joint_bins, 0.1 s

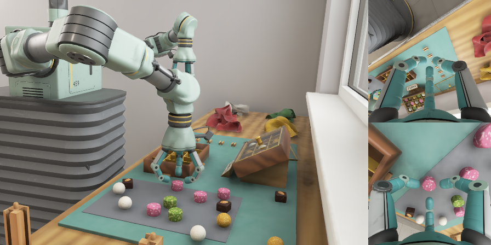R joints 103 36 -122 106 -107 75 -56, 481 -189 38, 0 0 -100, 19 -98 0, 44, tips 0 -30 132, 26 15 133, -26 15 133. L joints 102 70 -78 124 157 -135 12, 362 347 230, 1 0 -100, 8 100 0, 15, tips 0 15 147, 14 -8 147, -13 -8 147. Torso joints 317. Base. Camera 676 -999 384, -22 95 -22, 97 23 4

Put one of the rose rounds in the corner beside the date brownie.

127 128 128 128 127 127 128 80 128 128 128 128 128 128 128 128 128 128 128 128 128 128 128 128 27 128 128 128 128 128 128 128 128 128 128 128 128 128
